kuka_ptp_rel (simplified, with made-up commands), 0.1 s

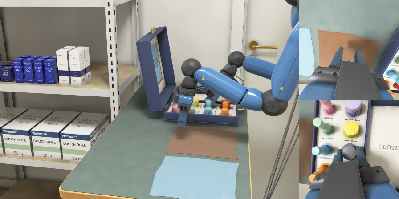R joints -13 -17 127 1 -80 -2, 424 -134 63, 49 13 -86, 26 -97 0, 43. L joints -7 10 106 -2 -108 7, 508 166 73, 14 1 -99, 0 -100 -1, 40. Torso joints 717. Base. Camera 310 1544 661, 22 -92 -33, -97 -23 -2

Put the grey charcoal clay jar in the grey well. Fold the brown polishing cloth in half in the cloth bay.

R: GRIP(53.7)
